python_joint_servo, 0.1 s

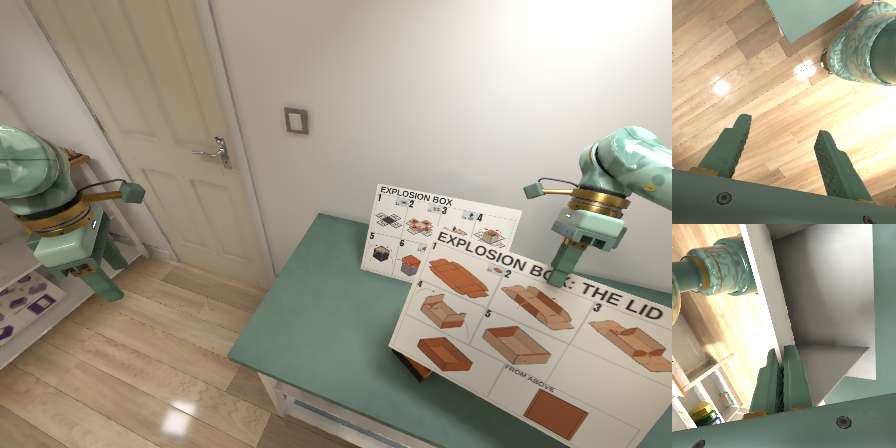R joints 77 63 -73 84 162 -141 20, 389 -383 1162, -42 26 -87, 75 -44 -49, 3. L joints -34 122 24 115 131 -78 -5, 383 360 1181, -1 -1 -100, -90 -43 1, 60. Torso joints 491. Base. Camera 110 -1 1536, 75 -1 -66, -1 -100 0
right.servo_j([1.336, 1.101, -1.279, 1.464, 2.830, -2.469, 0.354])
right.gripper.move(0.003)
left.servo_j([-0.585, 2.125, 0.416, 2.008, 2.280, -1.361, -0.091])
left.gripper.move(0.060)
torso.move(0.491)
base.move(0.000, 0.000, 0.000)

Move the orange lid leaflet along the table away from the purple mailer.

right.servo_j([1.456, 1.179, -1.454, 1.423, 2.860, -2.537, 0.133])
right.gripper.move(0.000)
left.servo_j([-0.585, 2.124, 0.416, 2.008, 2.278, -1.361, -0.091])
